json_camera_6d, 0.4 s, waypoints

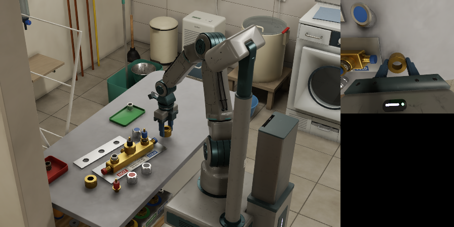R -18 77 2331, 0 84 54, 62 -42 66, 46. Base. Camera 1387, 0 -84 -55
{"arm": {"position": [-0.018, 0.077, 2.331], "rotation": [-0.781, -0.335, 0.528, 0.625, -0.422, 0.657], "gripper": 0.046}, "base": [0.000, 0.000, 0.000]}

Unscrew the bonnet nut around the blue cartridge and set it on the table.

{"arm": {"position": [-0.017, 0.096, 2.344], "rotation": [-0.725, -0.377, 0.577, 0.689, -0.395, 0.608], "gripper": 0.036}, "base": [0.000, 0.000, 0.000]}
